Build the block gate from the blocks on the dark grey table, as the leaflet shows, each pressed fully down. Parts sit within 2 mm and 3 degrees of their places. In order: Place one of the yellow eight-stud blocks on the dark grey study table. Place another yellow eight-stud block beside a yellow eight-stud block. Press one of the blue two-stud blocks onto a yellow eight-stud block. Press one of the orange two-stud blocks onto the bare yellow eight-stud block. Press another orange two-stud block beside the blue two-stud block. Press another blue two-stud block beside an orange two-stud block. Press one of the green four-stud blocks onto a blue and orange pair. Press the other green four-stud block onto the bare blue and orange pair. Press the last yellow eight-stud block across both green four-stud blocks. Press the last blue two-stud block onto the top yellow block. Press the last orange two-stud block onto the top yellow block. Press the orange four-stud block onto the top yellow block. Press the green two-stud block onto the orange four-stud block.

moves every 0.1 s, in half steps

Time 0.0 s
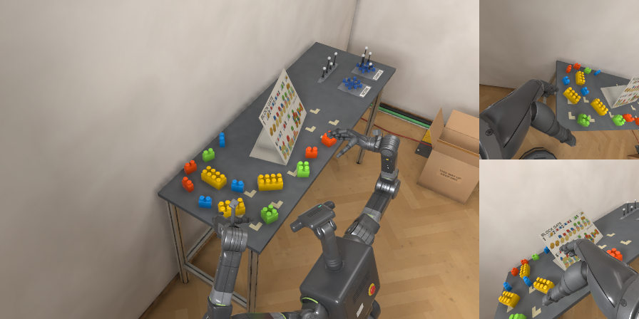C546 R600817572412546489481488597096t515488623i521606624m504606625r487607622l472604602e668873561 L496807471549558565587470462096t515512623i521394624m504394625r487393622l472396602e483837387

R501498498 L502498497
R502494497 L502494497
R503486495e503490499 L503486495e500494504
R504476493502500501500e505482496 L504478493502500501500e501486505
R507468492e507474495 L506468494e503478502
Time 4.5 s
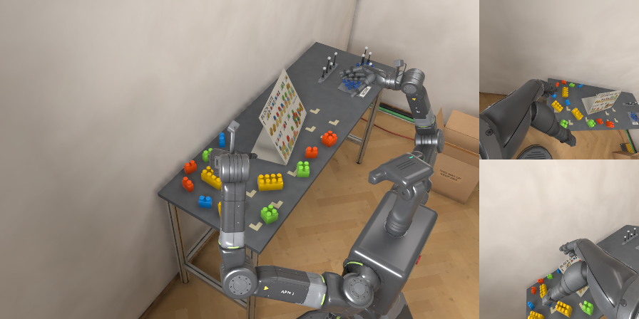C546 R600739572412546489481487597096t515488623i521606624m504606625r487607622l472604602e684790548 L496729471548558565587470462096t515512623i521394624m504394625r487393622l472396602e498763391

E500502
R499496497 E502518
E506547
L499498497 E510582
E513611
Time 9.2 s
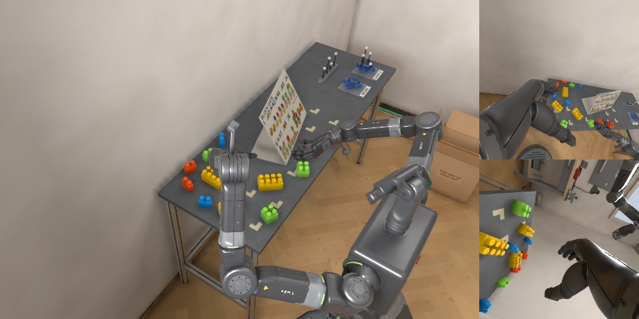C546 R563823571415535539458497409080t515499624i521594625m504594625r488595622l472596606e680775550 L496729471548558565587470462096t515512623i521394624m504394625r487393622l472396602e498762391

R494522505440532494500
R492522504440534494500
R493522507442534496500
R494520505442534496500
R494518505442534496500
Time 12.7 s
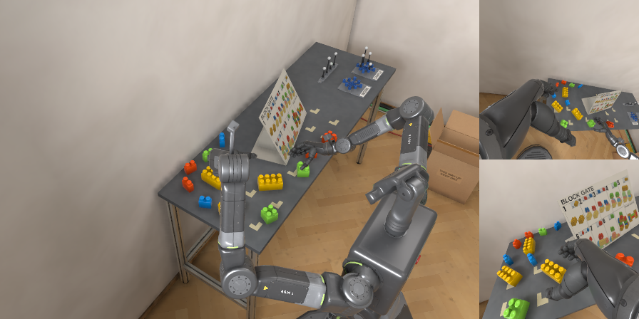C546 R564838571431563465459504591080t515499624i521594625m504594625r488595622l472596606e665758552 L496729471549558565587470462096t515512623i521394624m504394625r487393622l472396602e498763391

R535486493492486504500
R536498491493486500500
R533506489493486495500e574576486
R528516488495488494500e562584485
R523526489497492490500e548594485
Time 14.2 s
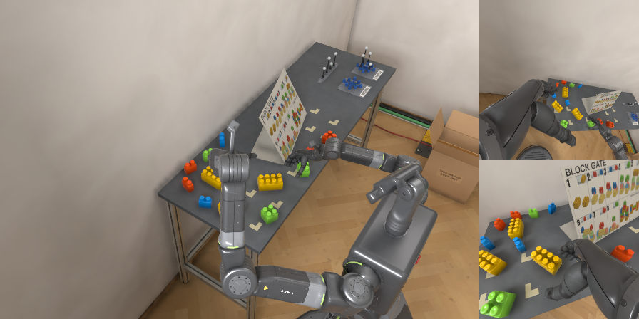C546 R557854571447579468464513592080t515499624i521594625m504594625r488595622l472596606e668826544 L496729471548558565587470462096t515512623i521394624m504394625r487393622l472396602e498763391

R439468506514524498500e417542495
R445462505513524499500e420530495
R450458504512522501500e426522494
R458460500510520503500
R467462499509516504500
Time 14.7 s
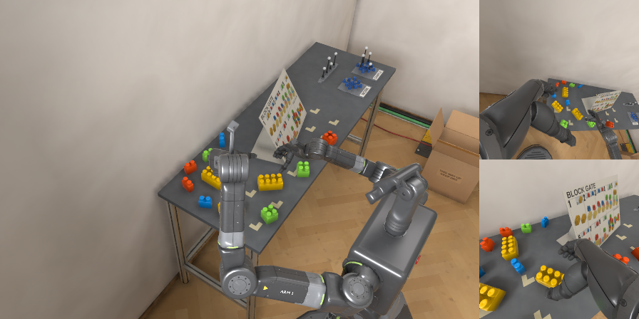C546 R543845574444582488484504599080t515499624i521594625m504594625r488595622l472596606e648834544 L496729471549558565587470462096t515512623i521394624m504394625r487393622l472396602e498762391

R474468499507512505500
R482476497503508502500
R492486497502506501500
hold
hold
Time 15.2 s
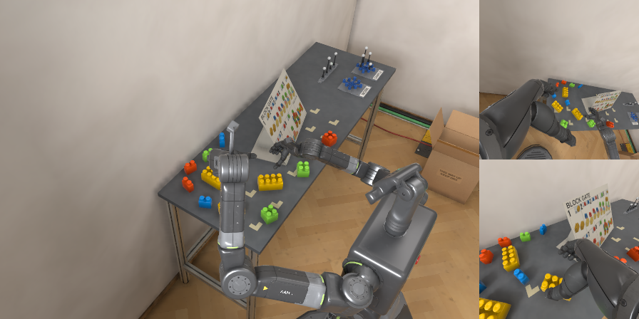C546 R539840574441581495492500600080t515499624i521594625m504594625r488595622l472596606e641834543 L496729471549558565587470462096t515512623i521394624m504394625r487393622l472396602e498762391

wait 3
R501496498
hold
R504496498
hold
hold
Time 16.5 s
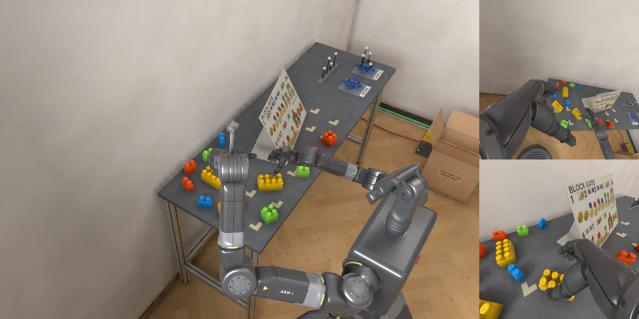C546 R537855576442581495491500600080t515499624i521594625m504594625r488595622l472596606e642839540 L496729471549558565587470462096t515512623i521394624m504394625r487393622l472396602e498762391

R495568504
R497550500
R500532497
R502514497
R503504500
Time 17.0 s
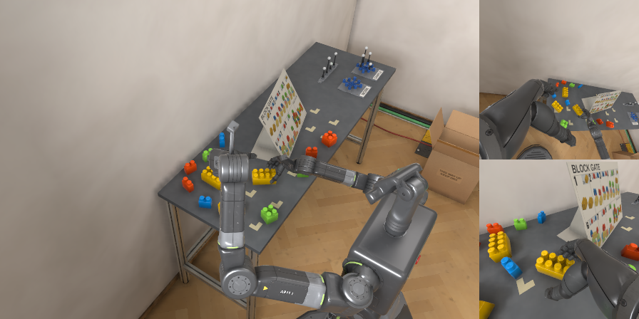C546 R536865576442581495491499600080t515499624i521594625m504594625r488595622l472596606e643843536 L496729471549558565587470462096t515512623i521394624m504394625r487393622l472396602e498762391

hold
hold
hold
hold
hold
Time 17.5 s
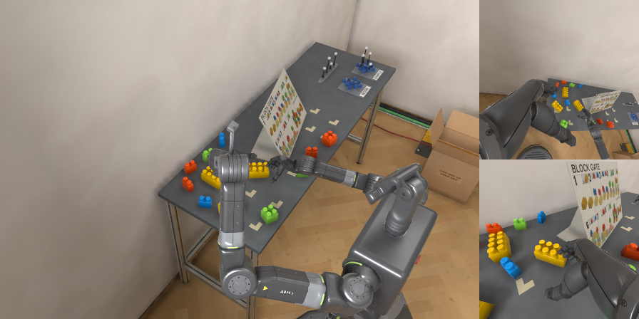C546 R536865576442581495491499600080t515499624i521594625m504594625r488595622l472596606e643843536 L496729471549558565587470462096t515512623i521394624m504394625r487393622l472396602e498762391

R492490511499502502500
R480482525499504502500
R465476539499504502500
R455474546500506503500e445478512
R450476553499506504500
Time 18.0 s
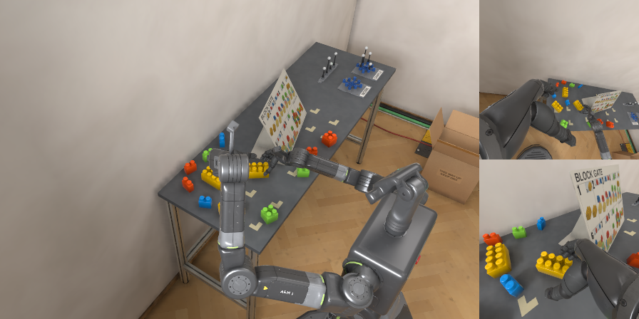C546 R528861586440580497495500600080t515499624i521594625m504594625r488595622l472596606e634840538 L496729471549558565587470462096t515512623i521394624m504394625r487393622l472396602e498762391

R453484555499508504500
R462502547
R471518534502504501500
R486526517502502501500
R498524506
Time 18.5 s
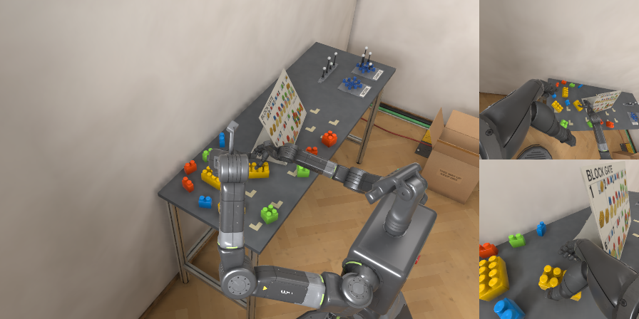C546 R520864595439579499498500600080t515499624i521594625m504594625r488595622l472596606e623836538 L496729471549558565587470462096t515512623i521394624m504394625r487393622l472396602e498762391

R503514500
hold
hold
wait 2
R508524499500498500500t500506500i500493500m500495500r500495500l501487503
R511550498502494501500t500512500i500488500m500489500r500489500
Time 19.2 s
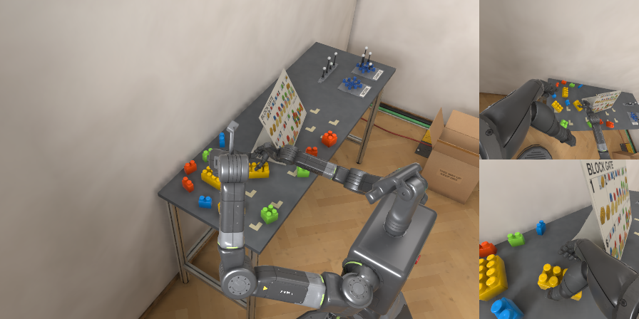C546 R521867595438579499498500600078t515500624i521593625m504593625r488594622l472593607e623837538 L496729471549558566587470462096t515512623i521394624m504394625r487393622l472396602e498762391

R511562498t500512500i500487500m500488500r500488500
R506554499t500512500i500488500m500488500r500488500l500495500
R503536500t500504500i500495500m500495500r500495500l500496500
R501516498t500498500i500500501m500495500r500495500l500496500
R501506498t501515498i500492499m500497499r500495500l500496500
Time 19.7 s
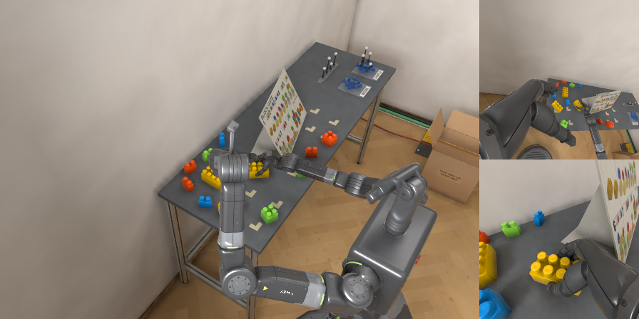C546 R522879595438579498496499600054t515511624i521580625m504580626r488580622l473580609e624841535 L496729471549558565587470462096t515512623i521394624m504394625r487393622l472396602e498762391

Rt502534493i499483497m500493498
Rt504547485i499476494m500490497r500494499
R501498498t503544487i499478495r500493499l500498500
Rt502542487i500476494m500488497
Rt501536490i500479496m500489498r501494499
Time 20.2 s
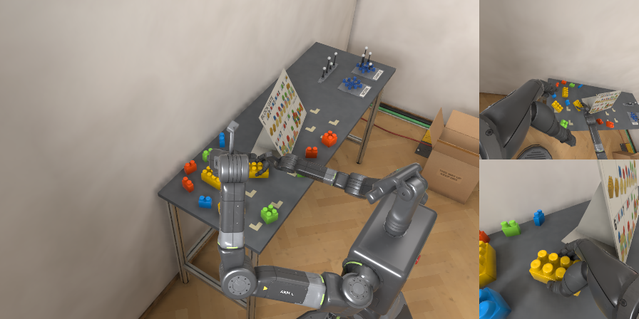C546 R522879595438579498496499600049t517514624i520578625m504578625r487578622l472577609e623841535 L496729471549558565587470462096t515512623i521394624m504394625r487393622l472396602e498762391

R501496498t499529493i500483497m501491498r501495499
R501482498t498521496i500487498m501494499r501497499
R506464499t497515498i500491499m500496500r500498500l500499500e508490513
R526450494500506500500t497512499i500493500m500497500e528496515
R550452484500514500500t498511499r500499500l501500500e549508507
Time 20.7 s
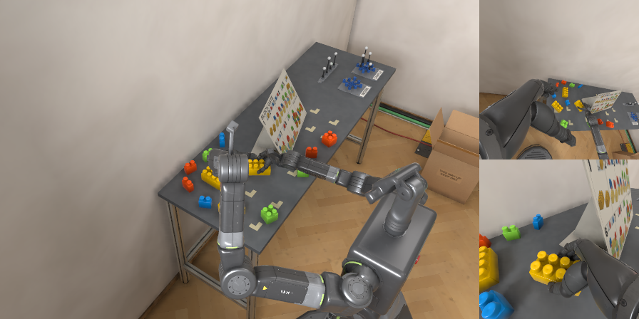C546 R525872594438579500499499600051t515512625i521578626m504578625r487578622l472577609e626840536 L496729471549558565587470462096t515512623i521394624m504394625r487393622l472396602e498762391

R575466474502520501500t499514498i500493499r500498499e566520497
R582482470502522501500t500521497i500490498m500495499r500497499
R574508472502518501500t501526496i500487498m500494499l500499500
R555526478502512501500t501529495i500486498m500493499
R530536489500506500500t501529494
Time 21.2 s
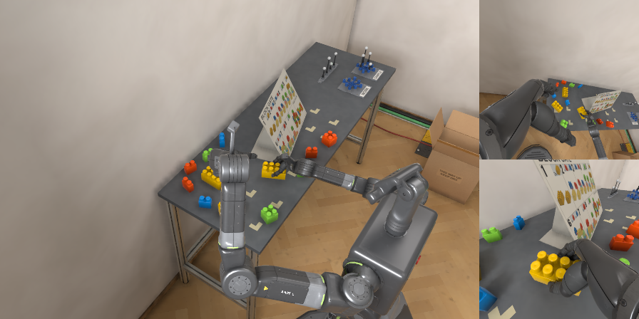C546 R542873588439578511514498599050t515513625i521578626m504578626r487578621l473577609e642846533 L496729471549558566587470462096t515512623i521394624m504394625r487393622l472396602e498762391

R510532497t501528494
R501518498t500526495
Rt500524496i500486498
R502496497t500523496i500487498m501494499
Rt500521496i500488498
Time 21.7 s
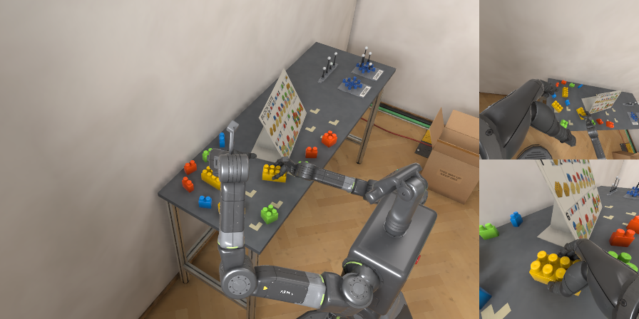C546 R543876588439578510515498599050t515513625i521578626m504578626r487578621l473578609e643847531 L496729471549558565587470462096t515512623i521394624m504394625r487393622l472396602e498762391

Rt499520497i500489498r501497500l499499500
Rt499519497m500495499
Rt500520497
Rt500522496i500488498l500499500
R501498498t500524496m500494499
R500500500500502500500l501498500
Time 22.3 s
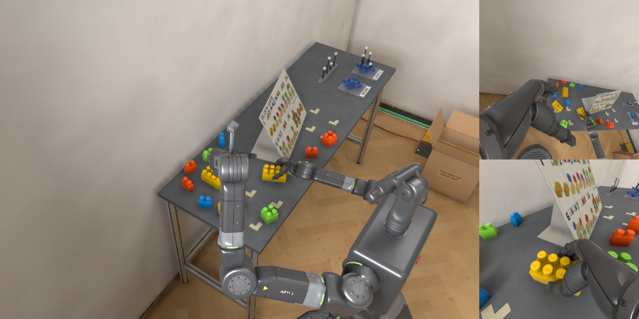C546 R543877588439578511515498599050t515513624i521578625m504578626r488578622l472578609e643847531 L496729471549558565587470462096t515512623i521394624m504394625r487393622l472396602e498762391

R502504501499502502500
R502506501
R501508498
R501508498
R501506498
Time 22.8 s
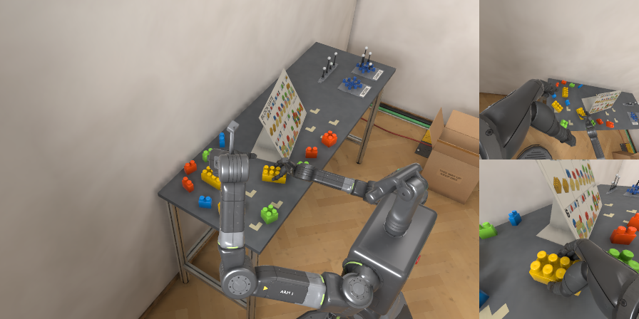C546 R543879588438578511515499599050t515513624i521578625m504578626r488578622l473577609e643848530 L496729471549558565587470462096t515512623i521394624m504394625r487393622l472396602e498762391

R501502498
R501500498
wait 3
Rt500512499i500494500m500497500r500498500l500499500
Rt499500500i500499500m500499500r500500501l500501500
R501498498t500499500i500501500m500501500r500501500
Rt500499500i500502500m500502500r500502500l500502500
Rt500499500i500502500m500503500r500503499l500503500
Rt500498500i500503500m500503500r500503500l500503500
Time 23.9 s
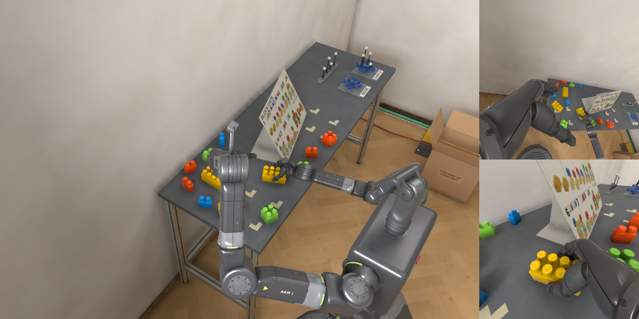C546 R543879588438578510515499599055t516510625i521580626m504580626r488580622l473579609e643848530 L496729471549558565587470462096t515512623i521394624m504394625r487393622l472396602e498762391

Rt500493500i500508500m500508500r500509500l500511500
Rt500489500i500513500m500513500r500513500l499514498
Rr500512500l500512497
Rl500505498
hold
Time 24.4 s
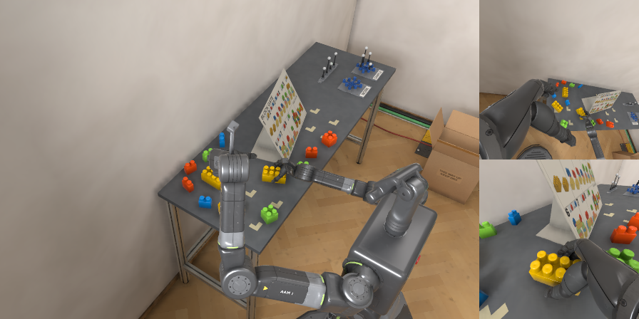C546 R543879588438578511515499599080t515499625i521594626m504594626r488595622l473594607e643848530 L496729471549558565587470462096t515512623i521394624m504394625r487393622l472396602e498762391

hold
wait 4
R501466498e501490513 L517500480e501500478
R501436498e501482520 L533500460e501498454
R503424500e499480522 L554498438e504500439
R505432496500502500500e497484518 L567498430e510496431
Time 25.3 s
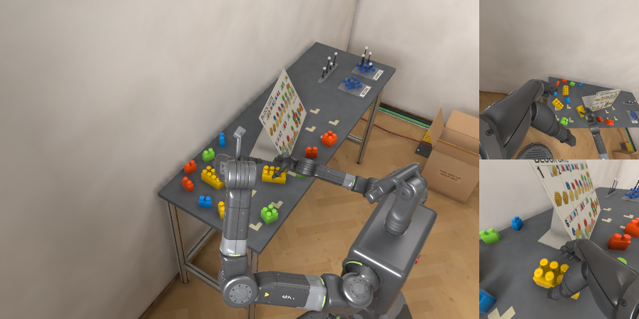C546 R543869588438578511516499599080t515499625i521594626m504594626r488595622l473594607e643845533 L502729464548558566588470462096t515512623i521394624m504394625r487393622l472396602e498762383

R506434495500506497500 L564498440e510496441
R506436495498508496500 L552496458
R500454500498510496500 L529496479
R492474504498510496500 L511498495498500499500
R490488503500506497500
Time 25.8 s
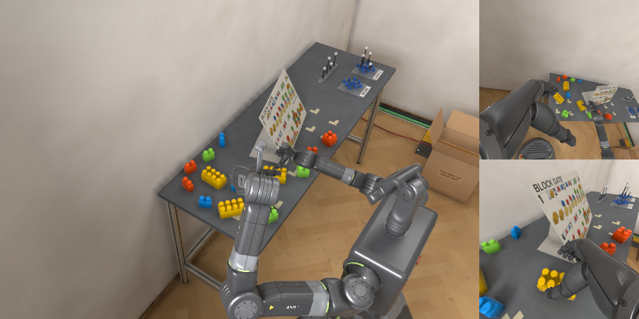C546 R543856588441580514523500597080t515499625i521594626m504594626r488595622l473594607e639842536 L512729454548558566588470462096t515512623i521394624m504394625r487393622l472396602e499761375

hold
hold
R504498498
hold
hold
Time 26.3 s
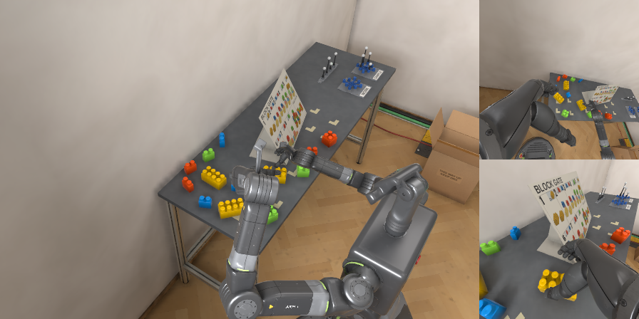C546 R543856588442580515524499597080t515499625i521594626m504594626r488595622l473594607e638842536 L512729454548558566587470462096t515512623i521394624m504394625r487393622l472396602e499761375

L502496497
L504496498
hold
hold
hold
B501501499
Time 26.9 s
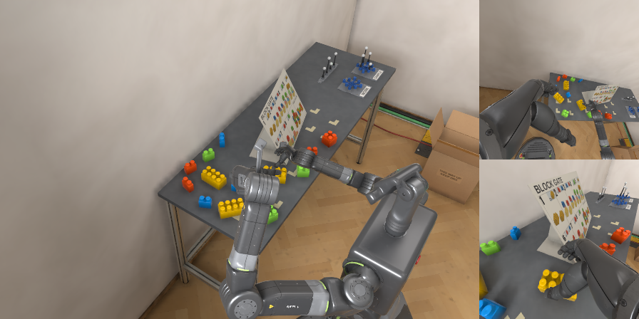C546 R542856588442580515524499597080t515499625i521594626m504594626r488595622l473594607e638842536 L512729454548558566587470462096t515512623i521394624m504394625r487393622l472396602e499761375

B504506498
B508512495
B512519492
B516526489
B521532487
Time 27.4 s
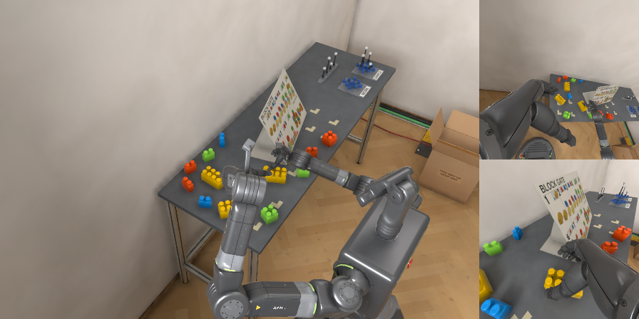C546 R537856586442580516526500597080t515499625i521594626m504594626r488595622l473594607e632842532 L504728453550558564587470460096t515512623i521394624m504394625r487393622l472396602e490761374

B525537485
B528541483
B531546481
B534551479
L498498496 B536555477
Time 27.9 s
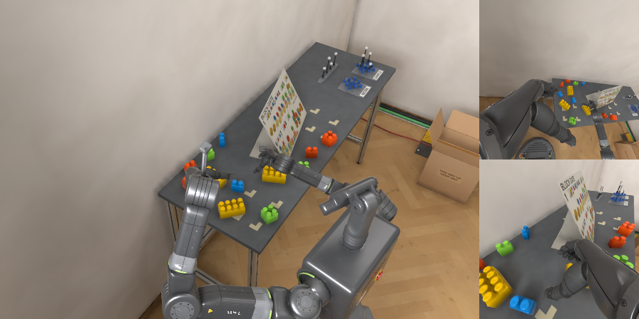C546 R521856582443580520533500594080t515499625i521594626m504594626r488595622l473594607e612842522 L478728452554558561584470454096t515512623i521394624m504394625r487393622l472396602e460761373

B538556476
B540559475
B540560475
B541561475
B541561474
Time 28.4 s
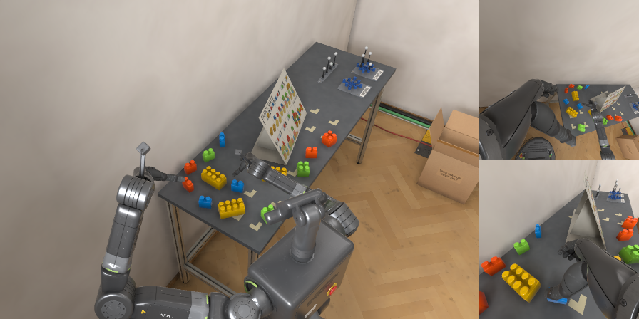C546 R498856577445580525541499591080t515499625i521594626m504594626r488595622l473594607e585842510 L444728451560558555579470446096t515512623i521394624m504394625r487393622l472396602e420761375

B541561474
B540559475
B539557476
B536554478
B535552479
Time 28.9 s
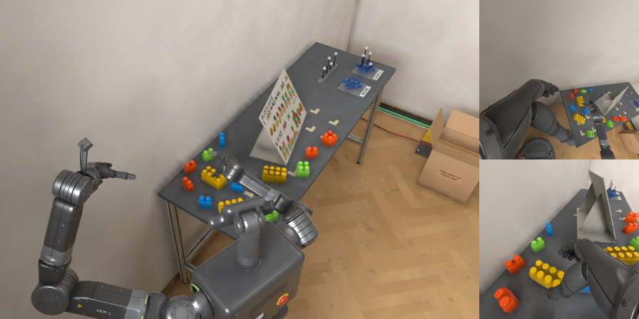C546 R477856575448580530549499587080t515499625i521594626m504594626r488595622l473594607e557842500 L411729455565558550574470440096t515512623i521394624m504394625r487393622l472396602e381761381

B532547480
B529542482
B525538484
B521532487
B517526489
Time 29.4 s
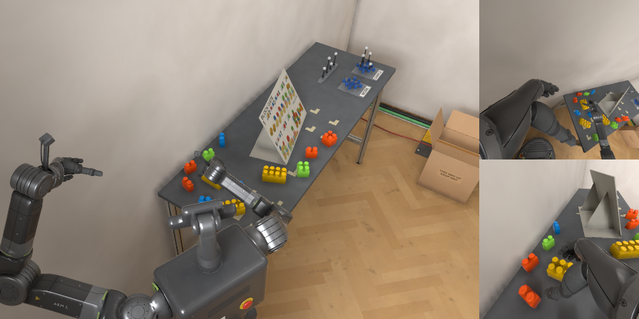C546 R462856575450580533554499584080t515499625i521594626m504594626r488595622l473594607e537842495 L390729459567558546570470435096t515512623i521394624m504394625r487393622l472396602e354761388

B513520491
B509514494
B504507497
hold
hold
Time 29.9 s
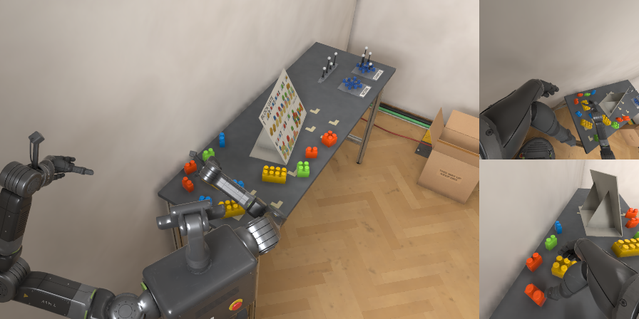C546 R459856575450580534556499583080t515499625i521594626m504594626r488595622l473594607e531842494 L385728460568558545569470434096t515512623i521394624m504394625r487393622l472396602e346761390

hold
hold
hold
R510500509500502500500
R524504519499506498500
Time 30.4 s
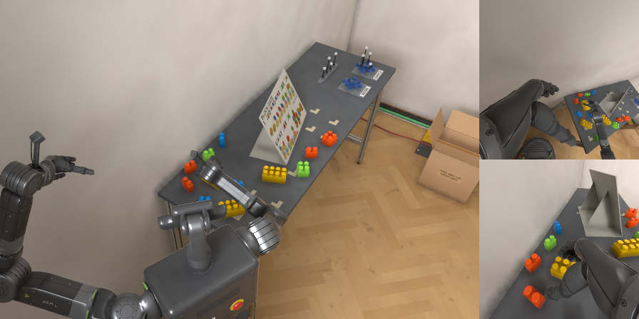C546 R461856577451580534556499583080t515499625i521594626m504594626r488595622l473594607e531842494 L385729460568558545569470434096t515512623i521394624m504394625r487393622l472396602e346761390

R540508528497510497500
R547510533497512497500
R540520529499510498500
R528530520 L503498497
R514532508
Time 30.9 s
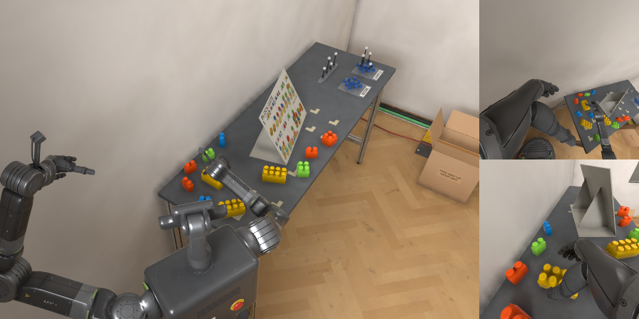C546 R470862583455582536562500578080t515499625i521594626m504594626r488595622l473594607e533842494 L386728460568558545569470434096t515512623i521394624m504394625r487393622l472396602e346761390

R506524502500502500500
R501514498
hold
hold
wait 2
R502522499t500505500i500495500m500495500r500495500l500494502e505502497
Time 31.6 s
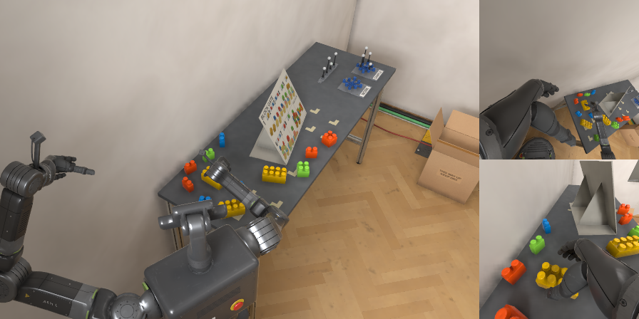C546 R470865583455582536563500578080t515499625i521594626m504594626r488595622l473594607e533843493 L386728460568558545569470434096t515512623i521394624m504394625r487393622l472396602e346761390

R505548497t500511500i500490500m500490500r500490500l500489502
R505560497t500511500i500489500m500489500r500489500l499488501
R502552499t499511500i500489500m500488500r500489500l499492499
R501536498t499510500i500496500m500495500r500494500
R501518498t500503500i500495500m500494500r500495500l500500499
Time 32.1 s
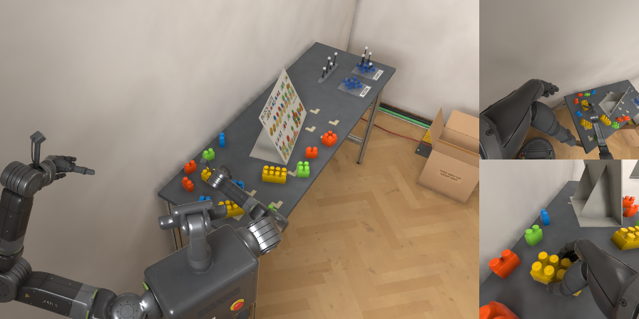C546 R471878583455582536563500578053t515512625i521580626m504580626r488581622l473579609e533845490 L386728460568558545569470434096t515512623i521394624m504394625r487393622l472396602e346761390

R501504498t500506499i500496499m500497499r500494500l500498500
Rt501523496i499486498m500492498
Rt503541489i499479496m500489497r500494499
Rt503545486i499477495m500488497r500494499
Ri499476495m500486497l500498500
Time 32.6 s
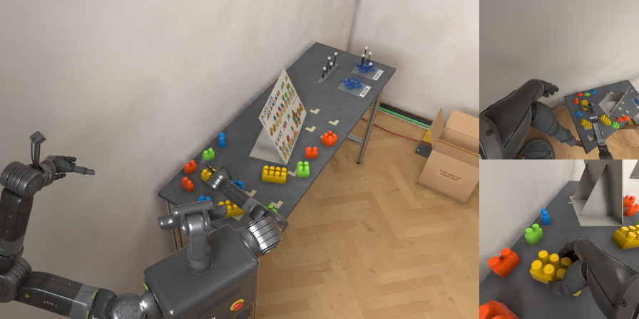C546 R471879583455582536563500578049t516514624i521578625m504578625r488578622l473577609e532846490 L386728460568558545569470434096t515512623i521394624m504394625r487393622l472396602e346761390

Rt502539488i500478495m500487497l500497500
R502498499t501532492i500481497m500489498r500495499
R502482499t500523495i500486498m501492498r500496499l500498500
R504462499500498500500t498517497i500489499m501493499r500497499
R516434500500494500500t498513498i500492499m501495499r500498500
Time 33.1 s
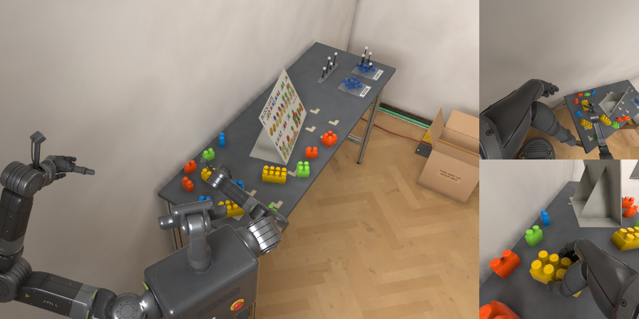C546 R471876583455582536562500578050t516513624i521578625m504578625r487577622l472576609e533845490 L386728460568558545569470434096t515512623i521394624m504394625r487393622l472396602e346761390

R534418497500490500500t498510499i500494500m500496500r500499500l500499500e550468516
R555414494500486500500t498511499e574460512
R571420490500482500500t499518498i500492499m500495499e588454503
R585440484500480500500t500525496i500488498m500493498r500498500
R596458476500478500500t500526496
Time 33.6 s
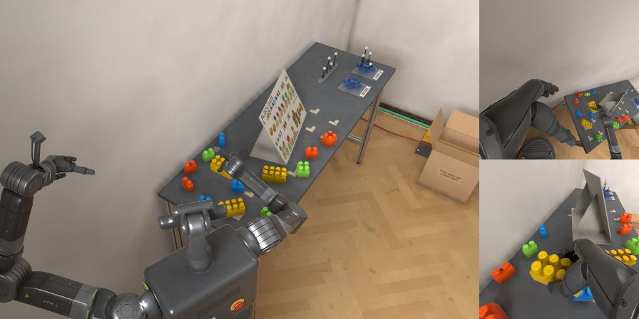C546 R486856581451582530552499586050t515512624i521577626m504577626r487577622l472576609e552835491 L386728460568558545569470434096t515512623i521394624m504394625r487393622l472396602e346761390

R603480470500478500500t500525496
R602494468499478502500t500524496r501497499
R597504464499478502500t500523496e599436442
R591508463500478500500e571472430
R592518461500478500500e550502422
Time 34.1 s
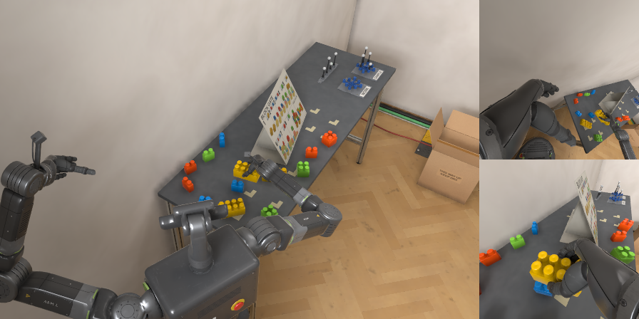C546 R512855571446582519533500594050t515512624i521577626m504577625r488577621l472576609e579821476 L386728460568558545569470434096t515512623i521394624m504394625r487393622l472396602e346761390

R595530462500480500500
R592542465500480500500
R585552469500482500500
R570560478500486500500
R550560485501490498500
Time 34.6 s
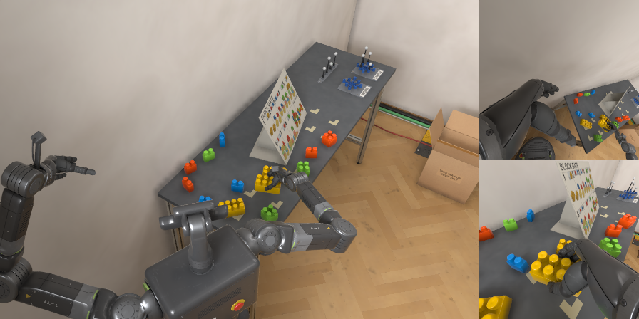C546 R534867562443581510517499599050t515512624i521577626m504577625r488577621l472576609e587820460 L386728459568558545569470434096t515512623i521394624m504394625r487393622l472396602e346761390

R527552491501494498500
R507538496
R499518498
hold
hold
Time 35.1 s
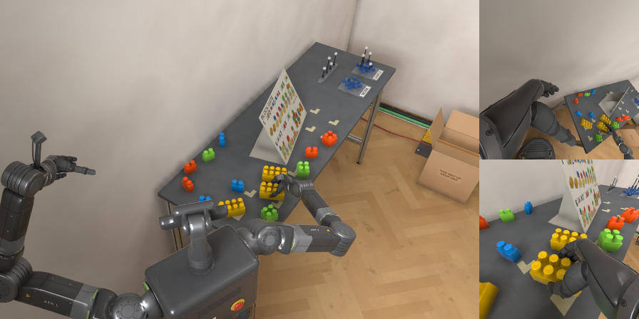C546 R538876560443582509514499599050t515512624i521577626m504577625r488577621l472576609e586822459 L386728460568558545569470434096t515512623i521394624m504394625r487393622l472396602e346761390

R498498499
Rt499523496m501494499r500498500l501499500
hold
hold
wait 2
R496498501
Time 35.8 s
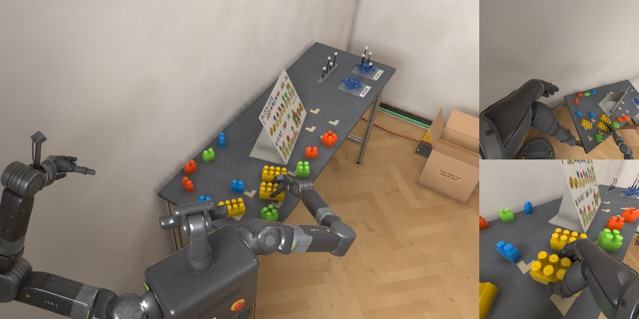C546 R538876560443582509514499599050t515512624i521577626m504578626r488578622l473577609e586822459 L386728460568558545569470434096t515512623i521394624m504394625r487393622l472396602e346761390

hold
hold
hold
R496500499499500502500t500522497i499489498m500494499l500499500
R496506501
R496508501499500502500
